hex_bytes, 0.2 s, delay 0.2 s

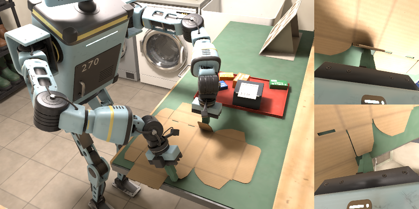R 17 819 690, 34 92 -22, 82 -40 -42, 0. L 161 823 960, 0 100 2, -89 -1 46, 0. Base. Camera 1662, -3 59 81, 100 5 0

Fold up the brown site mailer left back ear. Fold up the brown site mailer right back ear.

88285675887580D7FEFFF800800800800800800FFB800800800
